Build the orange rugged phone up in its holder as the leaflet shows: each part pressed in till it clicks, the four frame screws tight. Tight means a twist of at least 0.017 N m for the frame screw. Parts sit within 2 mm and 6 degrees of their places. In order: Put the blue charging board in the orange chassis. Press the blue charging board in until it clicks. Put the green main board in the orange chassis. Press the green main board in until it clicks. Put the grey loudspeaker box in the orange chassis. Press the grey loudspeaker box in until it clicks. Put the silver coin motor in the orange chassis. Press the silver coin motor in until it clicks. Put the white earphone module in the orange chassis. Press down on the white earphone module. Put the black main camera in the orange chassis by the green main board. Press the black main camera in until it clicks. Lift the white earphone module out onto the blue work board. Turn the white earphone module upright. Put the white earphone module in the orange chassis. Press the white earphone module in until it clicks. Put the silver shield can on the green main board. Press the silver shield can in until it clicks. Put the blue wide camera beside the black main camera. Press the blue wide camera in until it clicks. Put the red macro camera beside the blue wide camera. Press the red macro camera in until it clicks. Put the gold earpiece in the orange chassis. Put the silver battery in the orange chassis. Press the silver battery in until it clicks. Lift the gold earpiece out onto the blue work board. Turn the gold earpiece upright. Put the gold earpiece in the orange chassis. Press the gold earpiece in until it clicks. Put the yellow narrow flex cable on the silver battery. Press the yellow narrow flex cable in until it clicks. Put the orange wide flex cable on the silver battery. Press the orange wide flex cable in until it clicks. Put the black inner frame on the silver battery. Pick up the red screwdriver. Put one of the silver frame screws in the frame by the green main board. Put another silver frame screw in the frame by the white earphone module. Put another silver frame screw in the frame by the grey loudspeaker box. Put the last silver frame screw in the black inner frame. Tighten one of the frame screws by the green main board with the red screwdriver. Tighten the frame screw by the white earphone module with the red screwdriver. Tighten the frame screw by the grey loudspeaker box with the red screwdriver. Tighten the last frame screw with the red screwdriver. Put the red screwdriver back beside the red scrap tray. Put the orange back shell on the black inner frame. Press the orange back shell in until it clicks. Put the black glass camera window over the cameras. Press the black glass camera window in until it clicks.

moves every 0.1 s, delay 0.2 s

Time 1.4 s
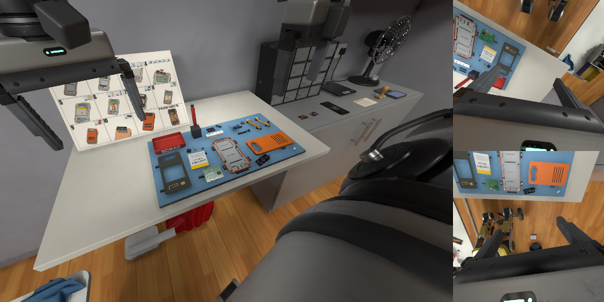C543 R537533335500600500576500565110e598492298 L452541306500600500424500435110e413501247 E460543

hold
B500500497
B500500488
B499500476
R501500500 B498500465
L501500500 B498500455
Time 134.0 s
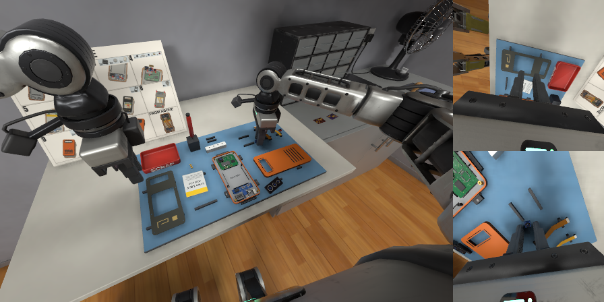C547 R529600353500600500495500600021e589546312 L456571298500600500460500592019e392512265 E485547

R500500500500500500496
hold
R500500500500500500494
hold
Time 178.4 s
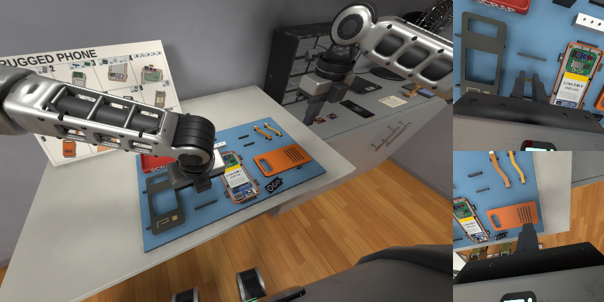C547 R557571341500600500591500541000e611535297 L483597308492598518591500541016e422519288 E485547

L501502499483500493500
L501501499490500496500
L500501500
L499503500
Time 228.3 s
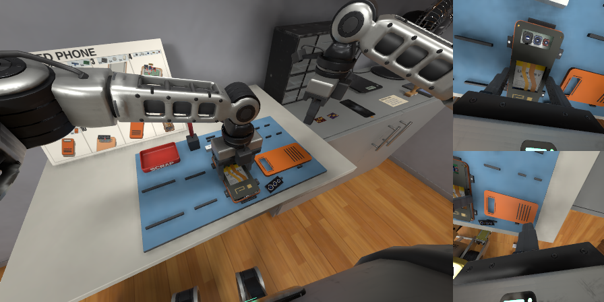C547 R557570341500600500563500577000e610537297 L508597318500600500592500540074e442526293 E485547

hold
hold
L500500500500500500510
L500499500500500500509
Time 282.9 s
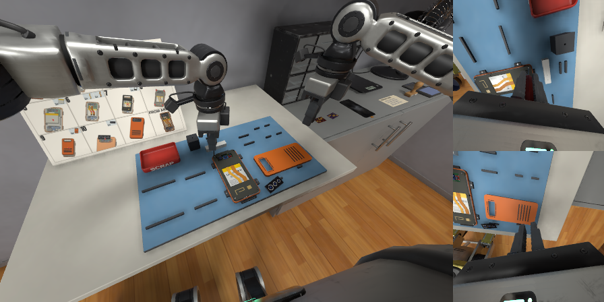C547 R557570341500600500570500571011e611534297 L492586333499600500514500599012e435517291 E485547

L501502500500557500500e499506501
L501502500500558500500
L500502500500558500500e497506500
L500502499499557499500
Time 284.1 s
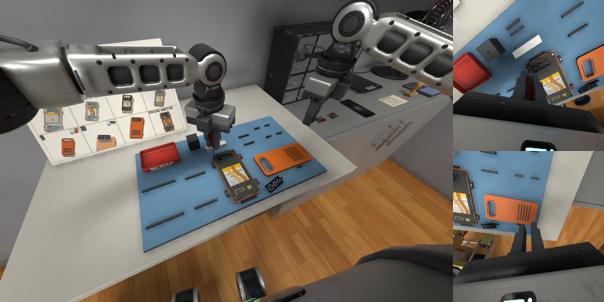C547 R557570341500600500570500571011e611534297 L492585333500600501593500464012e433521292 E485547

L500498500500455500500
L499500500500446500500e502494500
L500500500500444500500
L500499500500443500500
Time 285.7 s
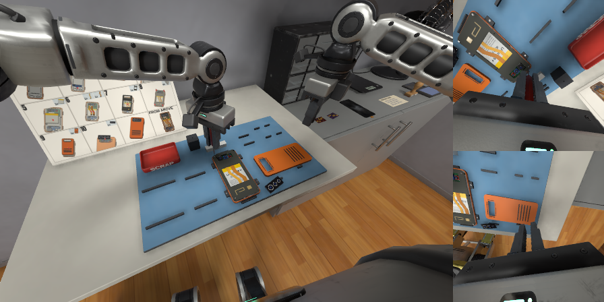C547 R557570341500600500570500571011e611534297 L492584333500600500412500547012e436512290 E485547

L500500500500443500500
L500499500500443500500e506489497
L500500500500444499500
L500500500500444499500e506490497
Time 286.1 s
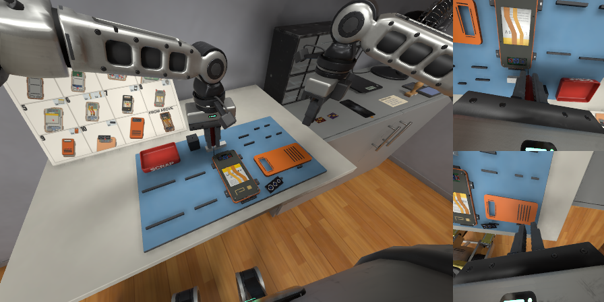C547 R557570341500600500570500571011e611534297 L492585333500600500407500464012e438508290 E485547

L500500500500448500500
L500503500500467500500
L500506500500492500500
L500505500500522500500
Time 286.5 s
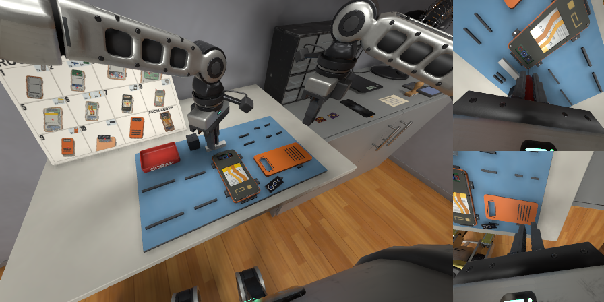C547 R557570341500600500570500571011e611534297 L492584333500600500459500409012e441504288 E485547

L500503500500545500500e495509503
L499502501500555500500
L499502501500558500500e494510503
L500502501500558500500
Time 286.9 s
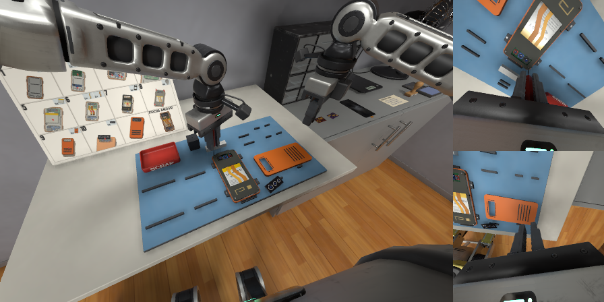C547 R557570341500600500570500571011e611534297 L492585333500600500427500432012e440506289 E485547

L500502501501557500500
L500502501501557500500e495510502
L500502501500558500500
L500502501500558500500e497509502
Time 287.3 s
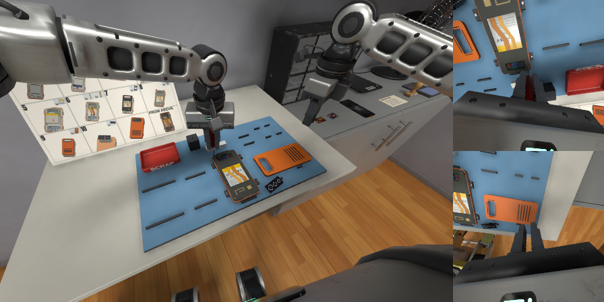C547 R557570341500600500570500571011e611534297 L492586333500600500401500511012e438511290 E485547

L500502501500557499500
L500502501500557499500e497506501
L501502501500557499500
L501502501501558500500
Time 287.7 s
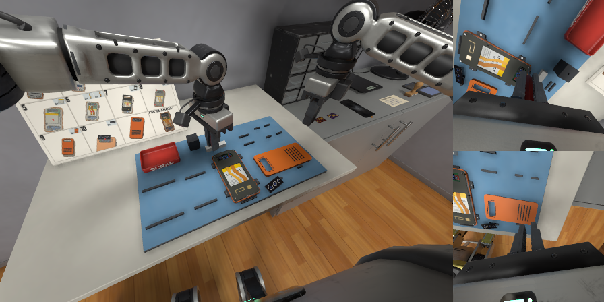C547 R557570341500600500570500571011e611534297 L492586333500600499443500582012e436514291 E485547

L501502500501558500500e497507501
L501502500500557499500
L501502500500557499500e499507502
L501502500500558500500
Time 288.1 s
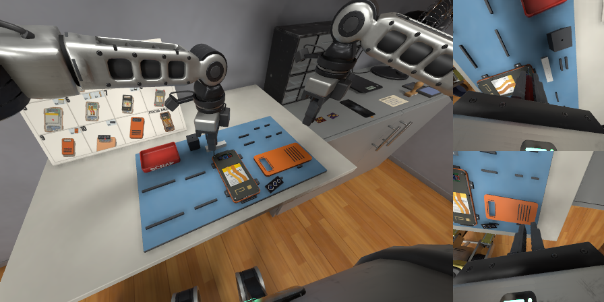C547 R557570341500600500570500571011e611534297 L492586333499600500525500597012e435517291 E485547

L501502500500558500500e499506501
L500502500499557499500
L500502500499557499500
L500502499500558500500e499506501
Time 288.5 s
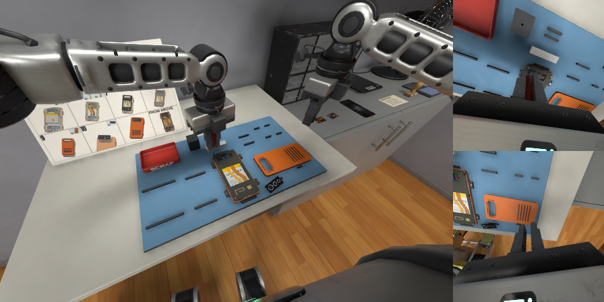C547 R557570341500600500570500571011e611534297 L492586333499600501589500545012e434519292 E485547

L500502499500554500500
L500502499500534500500
hold
hold
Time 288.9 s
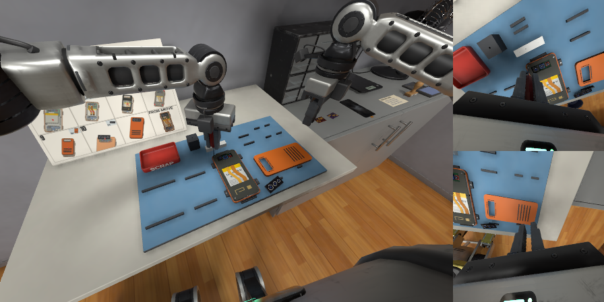C547 R557570341500600500570500571011e611534297 L492586333500600501595500468012e433522292 E485547

L500502500499501500500
hold
hold
L500499499
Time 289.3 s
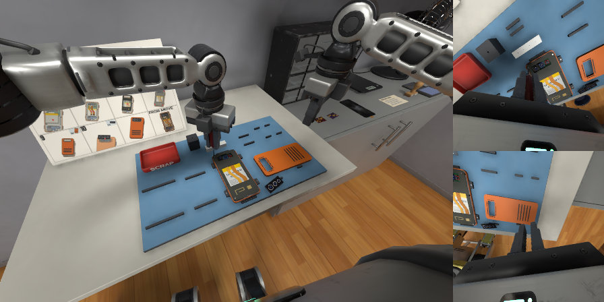C547 R557570341500600500570500571011e611534297 L492586333500600500593500464012e433522292 E485547

L500496499500497500500
L500496500500477500500e500494499
L500498500500455500500e503492500
L500500500500445500500
L500500500500444500500e503494500
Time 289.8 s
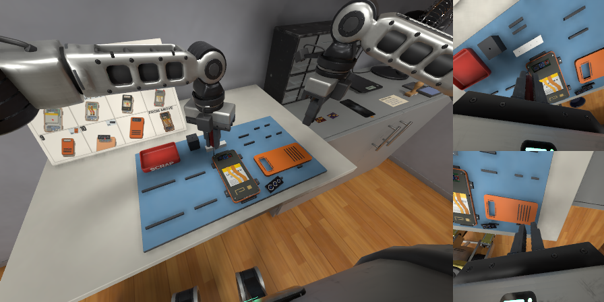C547 R557570341500600500570500571011e611534297 L492585333500600500598500478012e433521292 E485547

L500500500500444500500
L500499500500444500500
L499500500499443500500e502494499
L499500500499443500500
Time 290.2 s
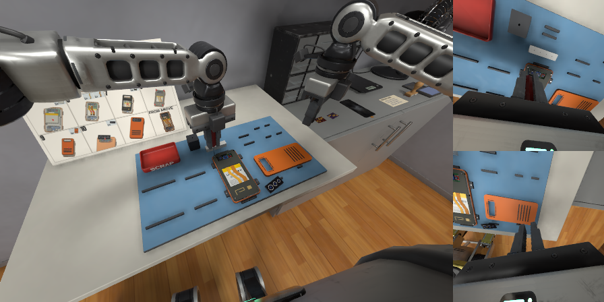C547 R557570341500600500570500571011e611534297 L492585333500600501582500558012e434518291 E485547

L500500500500444500500e502493499
L500500500500444500500
L501499500500444500500e503493499
L500500500500443500500
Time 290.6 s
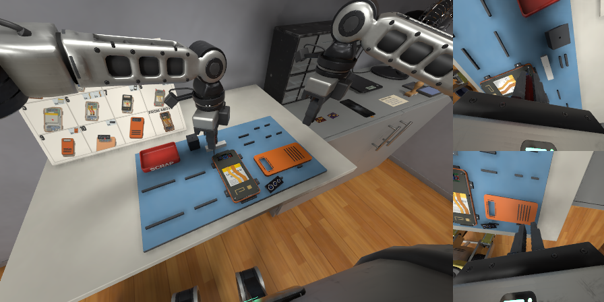C547 R557570341500600500570500571011e611534297 L492585333500600500510500600012e435516291 E485547

L500500500500443500500e503491498
L500500500500444500500
L501500500500444500500
L500500500500443500500e504491498
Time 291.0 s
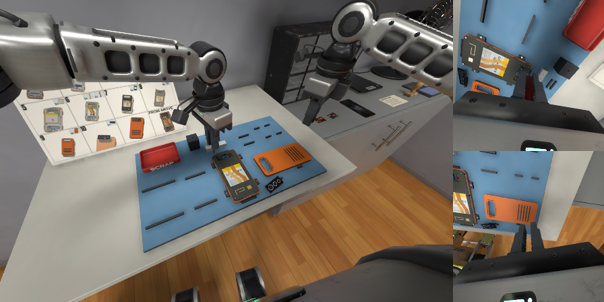C547 R557570341500600500570500571011e611534297 L492584333500600500431500572012e436513290 E485547

L500500500500443500500
L500499500500444500500e505489497
L500500500500444500500
L500500500500444500500
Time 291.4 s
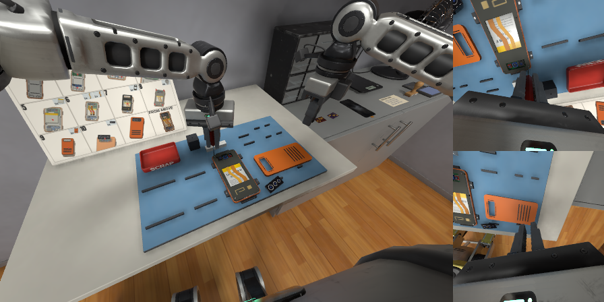C547 R557570341500600500570500571011e611534297 L492584333500600500400500495012e438509290 E485547

L500500500500444499500e506489497
L500500500500447500500
L500504500500467500500
L500508500500492500500
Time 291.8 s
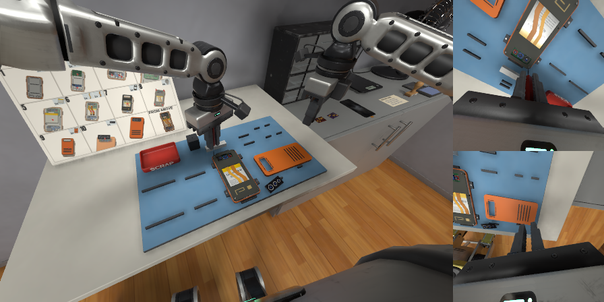C547 R557570341500600500570500571011e611534297 L492585333500600500438500422012e441505289 E485547

L500506500500521500500
L500506500501544500500e495509503
L499505501500553500500e494510503
L499505501500555500500e494511503
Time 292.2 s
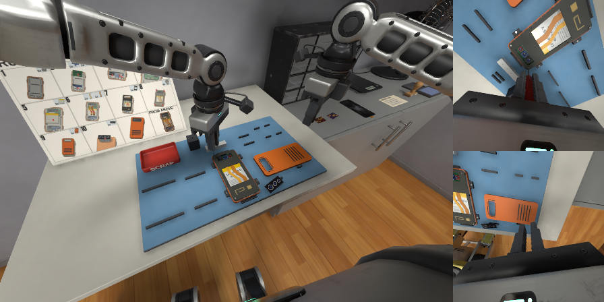C547 R557570341500600500570500571011e611534297 L492586333500600500451500413012e441505289 E485547

L500505501500555500500e494512503
L500505501501556500500e495512503
L500505501501556500500e495512503
L500505501500555499500e494511502
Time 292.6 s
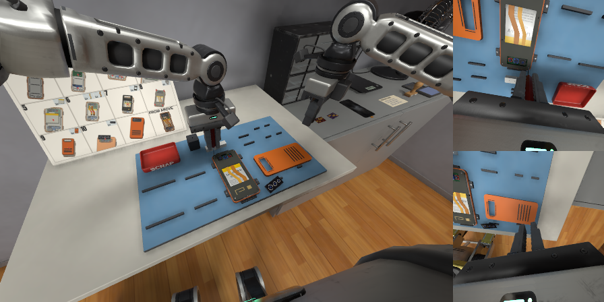C547 R557570341500600500570500571011e611534297 L492586333500600499403500474012e439509290 E485547

L500505502500555499500e496509502
L500505501500556500500e497510502
L501505501501556500500e497510502
L501505501500555499500e497510502
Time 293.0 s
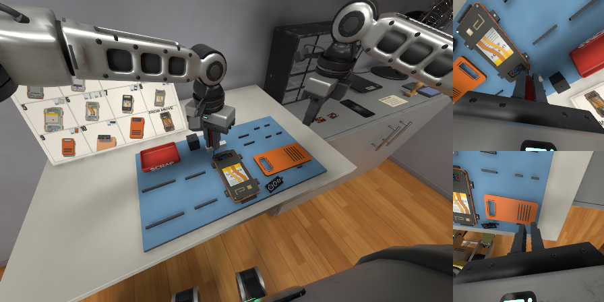C547 R557570341500600500570500571011e611534297 L492586333500600499416500554012e437512291 E485547

L501505501500555499500e497510502
L501505501500556499500e496509501
L501505500500556499500e496509501
L501505500500555499500e497508501
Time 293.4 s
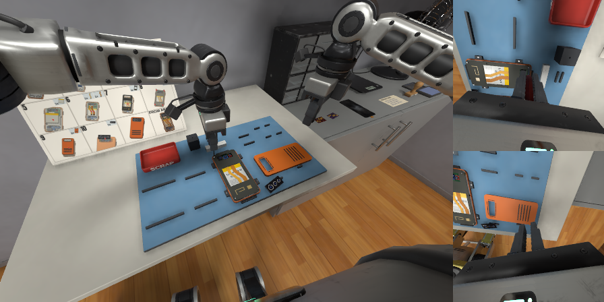C547 R557570341500600500570500571011e611534297 L492586333499600500482500598012e436515291 E485547

L501505500500555500500e498508501
L501505500500556500500e498509501
L501505500500556499500e497509501
L501505500500556499500e497509501
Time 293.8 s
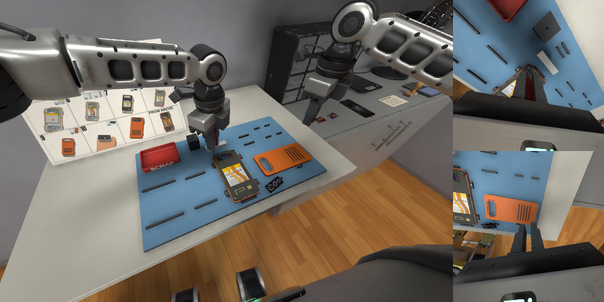C547 R557570341500600500570500571011e611534297 L492586333499600500559500581012e435518292 E485547

L500505500500556500500e498508501
L500505500500556500500e499506501
L500505500499556500500e498506500
L500505500499553500500e500507501
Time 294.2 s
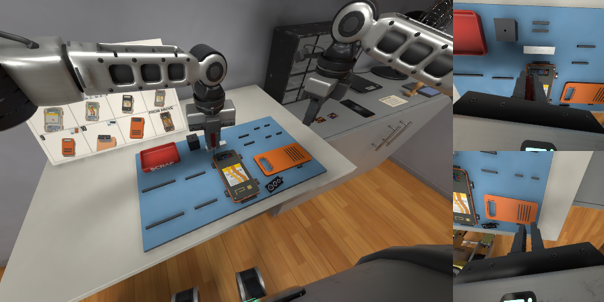C547 R557570341500600500570500571011e611534297 L492586333500600501599500512012e434520292 E485547

L500505499500534500500
hold
hold
L499505500499502500500
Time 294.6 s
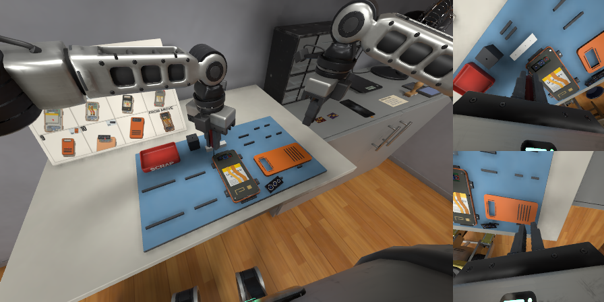C547 R557570341500600500570500571011e611534297 L492586333500600501585500447012e434522292 E485547

hold
hold
L500497500
L500490499500499500500
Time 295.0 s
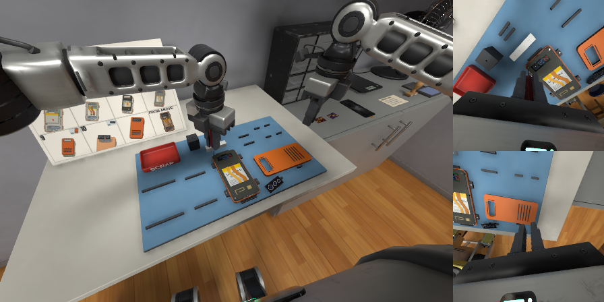C547 R557570341500600500570500571011e611534297 L492586333500600500584500445012e433522292 E485547

L504487496500488500500
L507489493500474500500
L511492490500461500500e505489499
L512494489500451500500e507487499
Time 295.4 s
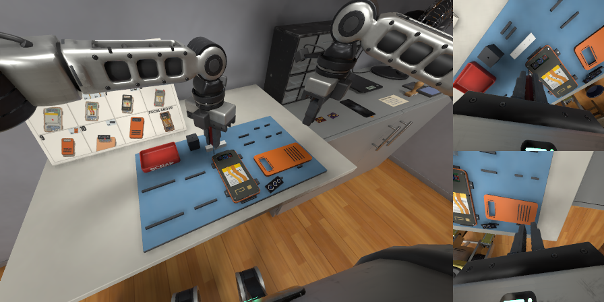C547 R557570341500600500570500571011e611534297 L493582332500600500587500452012e433520291 E485547

L511496490500447500500e506490499
L511497490499446500500e506492499
L511497490499446500500e508491499
L511498490500446500500e508490499
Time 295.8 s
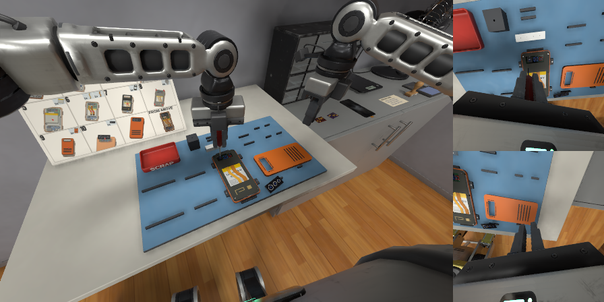C547 R557570341500600500570500571011e611534297 L498579328500600501598500518012e436516291 E485547

L510499490500446500500e508491499
L510499490500446500500e508492499
L510499491500446500500e509490498
L511499490500446500500e510490498
